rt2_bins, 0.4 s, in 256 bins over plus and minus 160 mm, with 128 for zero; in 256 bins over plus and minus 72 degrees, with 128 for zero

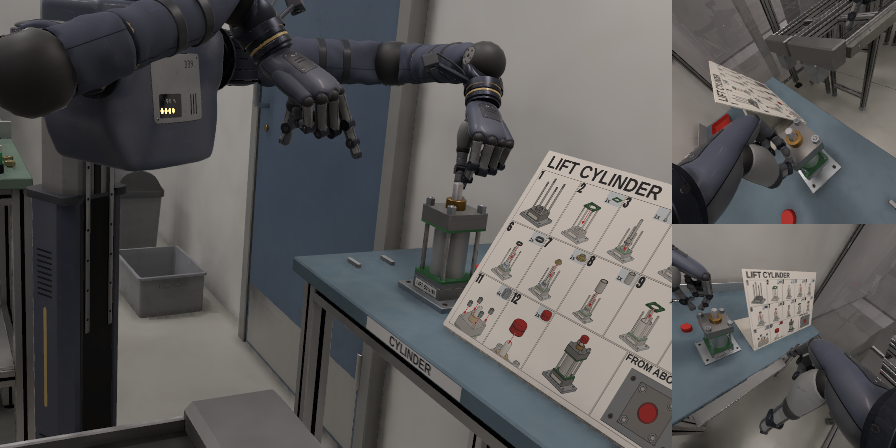R 468 -108 254, 1 26 -97, 100 -5 0, 72, tips 15 -12 123, 15 106 124, 6 44 74, -10 40 66, -21 39 60. L 593 151 186, -15 -14 -98, -66 75 0, 0, tips 16 -37 122, 17 -55 123, 6 -44 73, -10 -40 65, -21 -39 59. Base. Camera 985 -1028 427, -45 86 -26, 87 48 9

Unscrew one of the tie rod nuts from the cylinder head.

0 128 128 128 128 128 128 65 128 128 128 128 128 128 128 128 128 128 128 128 128 128 128 128 128 128 128 128 128 224 127 133 130 127 122 130 128 128 129 128 128 129 128 128 129 128 128 128
